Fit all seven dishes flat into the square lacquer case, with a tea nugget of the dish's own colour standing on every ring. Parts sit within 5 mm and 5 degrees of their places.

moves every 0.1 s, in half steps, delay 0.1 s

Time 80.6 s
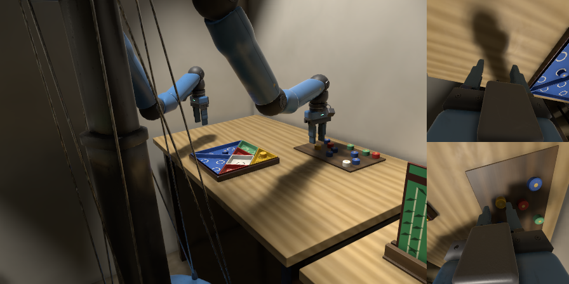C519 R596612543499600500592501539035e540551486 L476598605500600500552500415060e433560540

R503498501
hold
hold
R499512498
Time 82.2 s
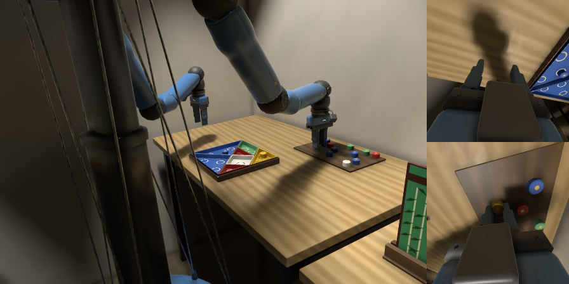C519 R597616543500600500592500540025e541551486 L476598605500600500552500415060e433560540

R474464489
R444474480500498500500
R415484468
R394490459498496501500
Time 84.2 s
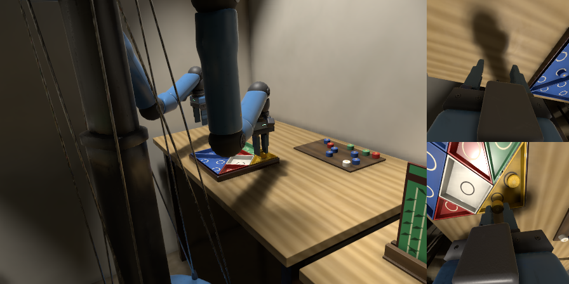C519 R535609518499600499589501545025e502568448 L476598605500600500552500415060e433560540

R498524501
R500524500502500499500
R500520500
R500516500
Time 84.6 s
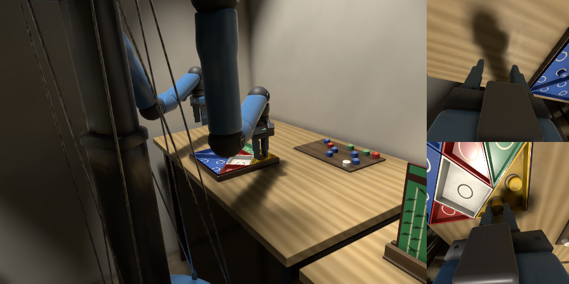C519 R534614519500600500589500545025e502568447 L476598605500600500552500415060e433560540

R499510498
R500506500500500500504
R500502500
R500496500
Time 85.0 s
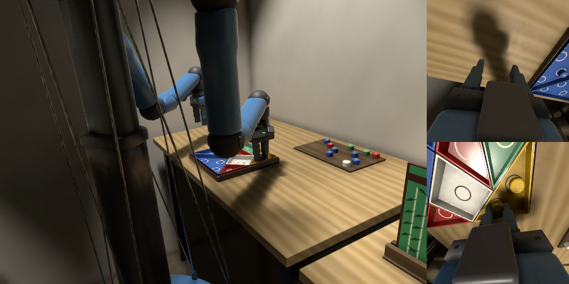C519 R534617519500600500589500545025e502568447 L476598604500600500552500415060e433560540

R499480498
R502466499
R510468497500506500500
R526482493500514500506
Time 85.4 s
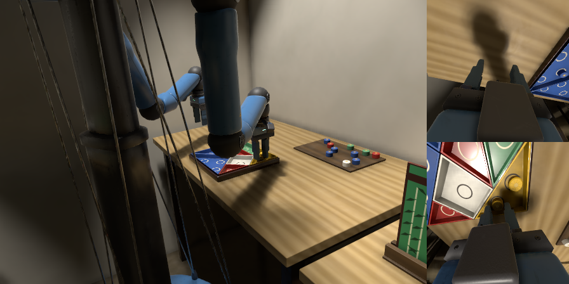C519 R534613519500600500589500545029e502568447 L476598604500600500552500415060e433560540

R553490485500528500500
R579492478500542500500
R600492472500554500500
R611492470500560500500
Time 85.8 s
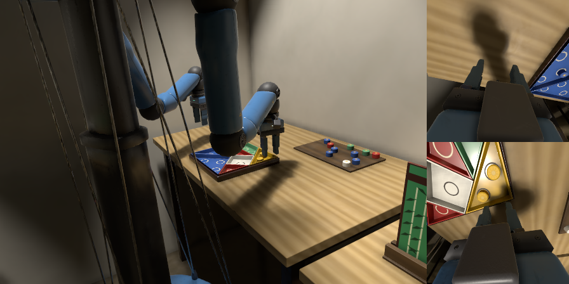C519 R545610516499600501597500526035e503568450 L475598605500600500552500415060e433560540

R615494469497562499500
R615496469497562499500
R615500469499562498500
R616504468499562498500
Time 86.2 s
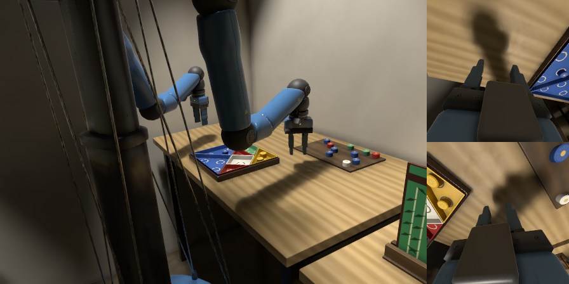C519 R570609509499600500598501480035e512567457 L476598605500600500552500415060e433560540

R615506466499562498500
R613508469499560498500
R595508474499552498500
R576506480499542498500
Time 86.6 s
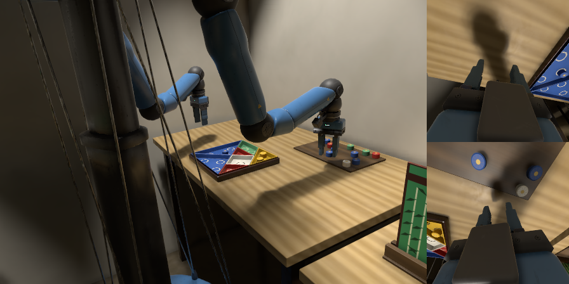C519 R595610502499600500579501438035e527564463 L476598604500600500552500415060e433560540

R550504487499528498500
R526502493499514498500
R510500497
hold
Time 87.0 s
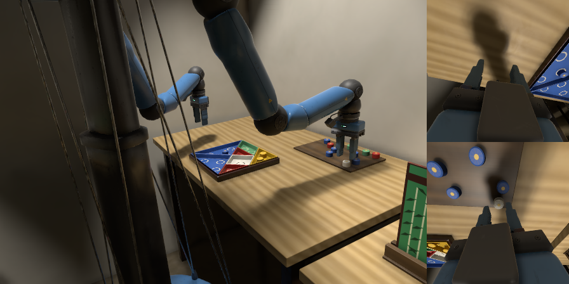C519 R607612499499600500563500422035e535561464 L476598604500600500552500415060e433560540

R500500500
hold
R500502500
R500512500
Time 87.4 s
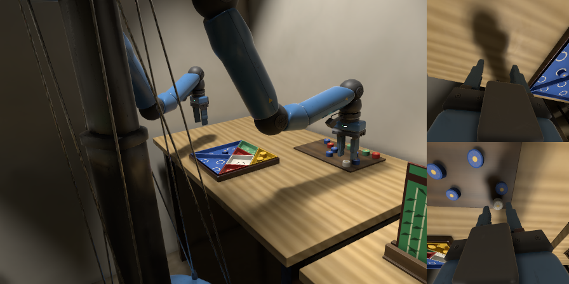C519 R607612499500600500562500422035e536561464 L476598604500600500552500415060e433560540

R497522499
R497524499
R500522500502502499500
R500516500
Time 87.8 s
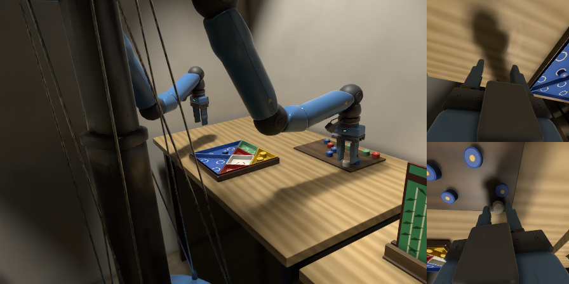C519 R607616499500600500562500422035e535561464 L476598604500600500552500415060e433560540

R500508500500500500488
R500502500
hold
R500500500
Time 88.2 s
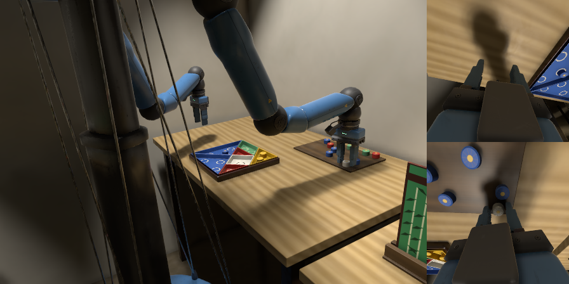C519 R607618499500600500562500422029e535561464 L476598605500600500552500415060e433560540

hold
hold
R500496500
R500480500
R498464501
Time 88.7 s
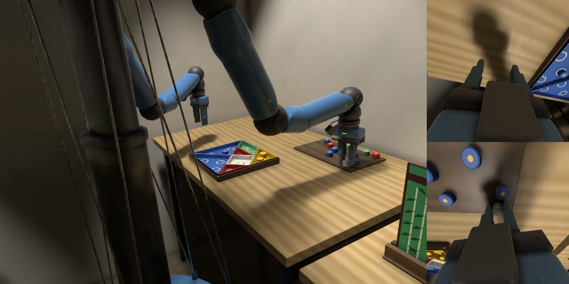C519 R607617499500600500562500422025e535561464 L476598604500600500552500415060e433560540

R488460502
R472464506
R442476515500498500500
R414486521
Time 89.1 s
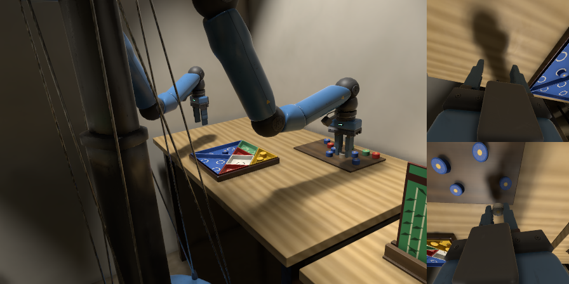C519 R603609500500600500562500422025e533562464 L476598604500600500552500415060e433560540

R391492526
R380492530501498502500
R375494530
R375496530500498500500
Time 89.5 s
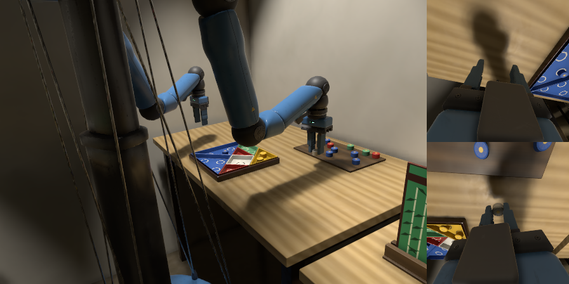C519 R579607506500600500563500423025e518566460 L476598605500600500552500415060e433560540

R375500530500498500500
R375502530501498502500
R375504530
R376504532501498502500
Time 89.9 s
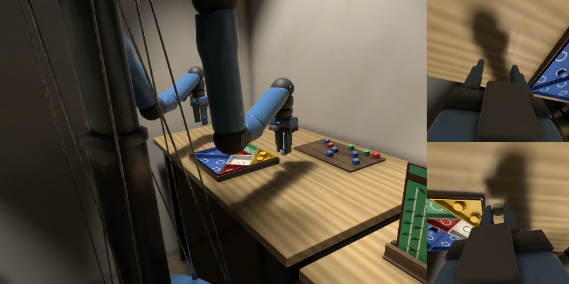C519 R551607512501600500564500424025e505568452 L476598605500600500552500415060e433560540

R375506533
R378508531499498503500
R396510526499498503500
R418508521501498502500
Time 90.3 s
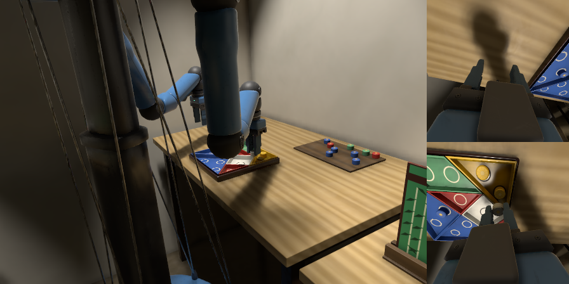C519 R525608519501600499566499425025e501568445 L476598604500600500552500415060e433560540

R444506514
R471504509
R488502504
R496500502
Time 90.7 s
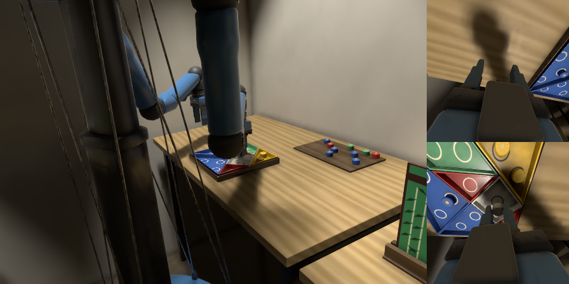C519 R515609521501600500566500425025e502568444 L476598604500600500552500415060e433560540

hold
hold
R501514502
R499526503
R500530500
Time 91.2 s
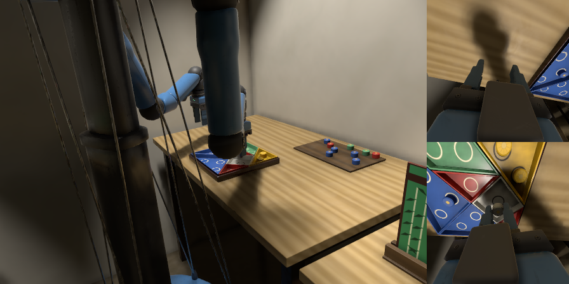C519 R515611522500600500566500425025e502568444 L476598604500600500552500415060e433560540

R500526500
R500518500
R499510498500500500504
R500504500
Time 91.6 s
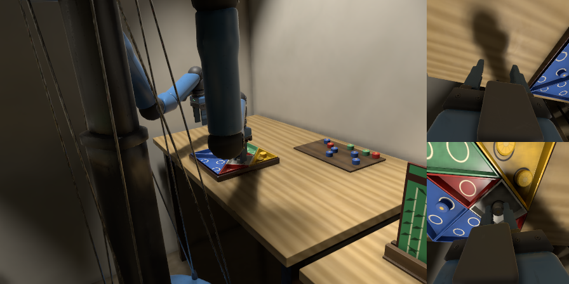C519 R515616522500600500566500425025e502568444 L476598604500600500552500415060e433560540

R500498500
R500480500
R502466499
R513470502
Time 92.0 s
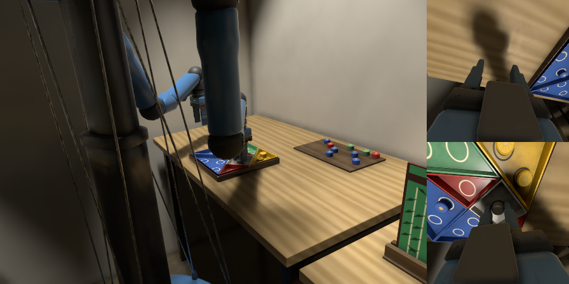C519 R515615522500600500566500425029e502568444 L476598605500600500552500415060e433560540

R528482506502504499506
R559488509502510499500
R592492512503514496500
R614494514503516496500
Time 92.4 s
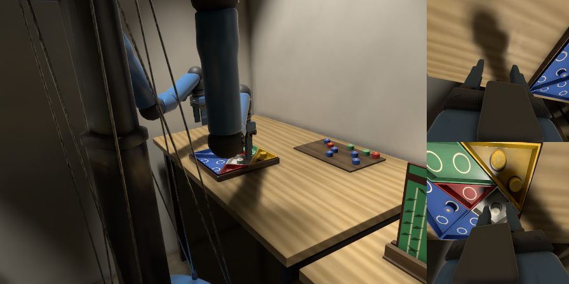C519 R522610523500600501563501423035e502568447 L475598604500600500552500415060e433560540

R627492517503518494500
R632492518503520494500
R632494518503520494500
R632496518502520492500
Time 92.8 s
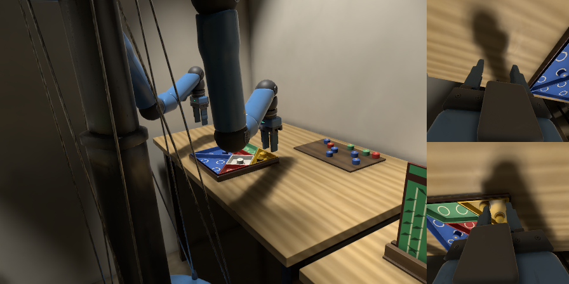C519 R548609526503600503552501415035e507568457 L476598605500600500552500415060e433560540

R634498517502520492500
R634500517502518495500
R632500518502518495500
R632502518502520492500
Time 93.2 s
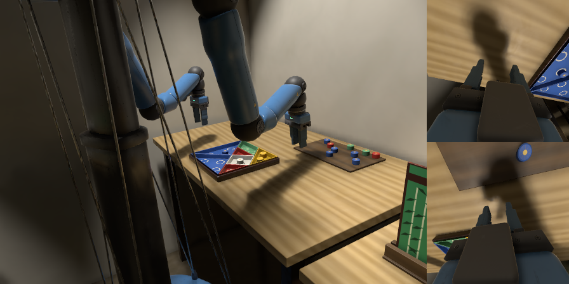C519 R577609530508600504539501408035e521564469 L476598604500600500552500415060e433560540

R632504518502520492500
R631506516502520492500
R628506516502520492500
R610504514501516493500
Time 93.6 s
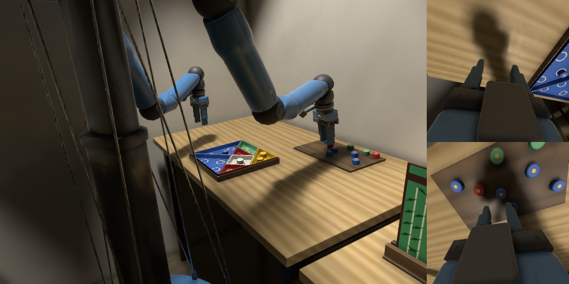C519 R606610534513599504525501403035e538555479 L476598605500600500552500415060e433560540

R586502513500512496500
R557502508500508496500
R530500505
R510500502501502497500
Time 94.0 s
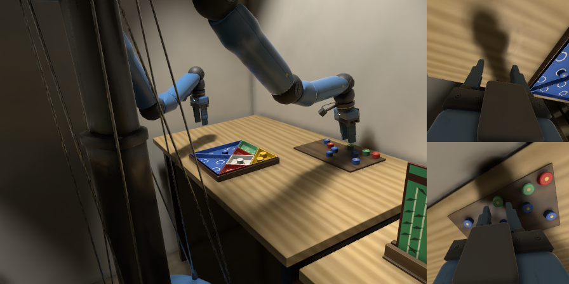C519 R625611536516599502516500401035e553543487 L476598605500600500552500415060e433560540

R503498501
hold
hold
R500512500
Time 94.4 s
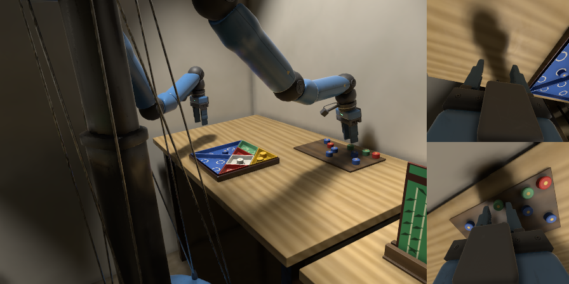C519 R627611536517598503515500401035e554542487 L476598604500600500552500415060e433560540

R500526500
R500528500
R498524501
R498516501
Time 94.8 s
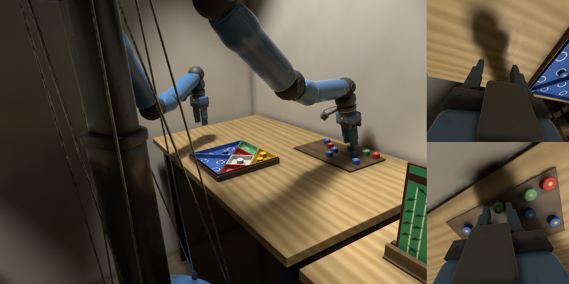C519 R627615537517598502515500401035e554541488 L476598605500600500552500415060e433560540

R500508500500500500488
hold
R500500500
R500500500
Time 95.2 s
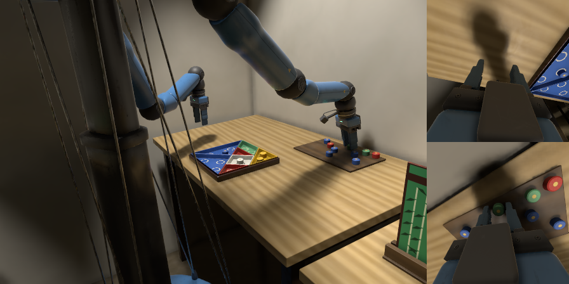C519 R627618537517598502515500401035e555540488 L476598605500600500552500415060e433560540

hold
hold
R500496500
R500480500
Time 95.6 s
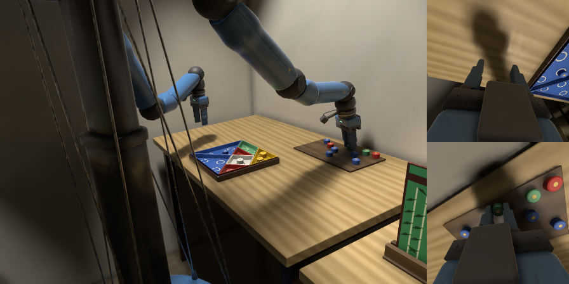C519 R627618537517598502515500401025e555540488 L476598605500600500552500415060e433560540

R497464499
R488460499
R473466501500502500500
R446476506500504500500
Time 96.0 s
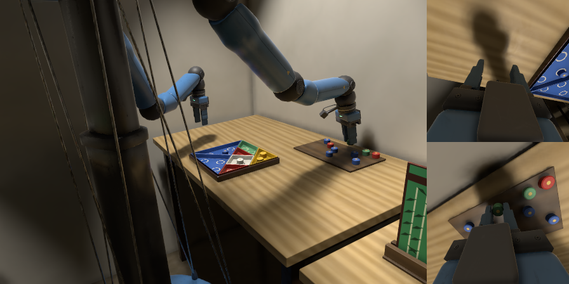C519 R626612537517598503515500401025e553543487 L476598605500600500552500415060e433560540

R419488509500506500500
R398494513500506500500
R388494514500506500500
R385494514501506502500
